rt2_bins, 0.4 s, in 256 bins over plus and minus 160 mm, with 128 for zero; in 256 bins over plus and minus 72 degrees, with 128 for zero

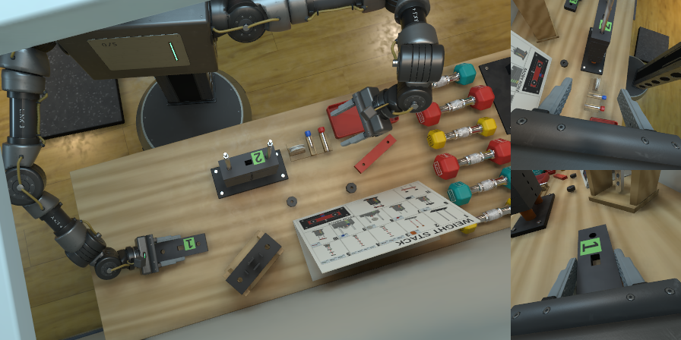R 613 12 16, -13 90 -41, 99 15 0, 56. L 344 486 288, 13 -63 -77, -98 -21 0, 72. Base. Camera 628 241 1311, -18 2 -98, 7 100 0

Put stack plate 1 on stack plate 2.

0 125 129 151 128 128 128 149 128 128 128 128 128 128 88 128 128 128
